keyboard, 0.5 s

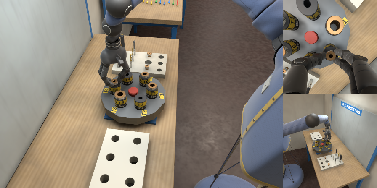R -122 664 779, -5 100 -1, -90 -5 -42, 21, tips 0 -22 176, 15 22 178, -15 21 178. Base. Camera 805, 0 70 72, 100 0 0

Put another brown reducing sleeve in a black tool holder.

> a1 f1 z4 thumb 0 -13 3 index 0 11 3 middle 0 10 2
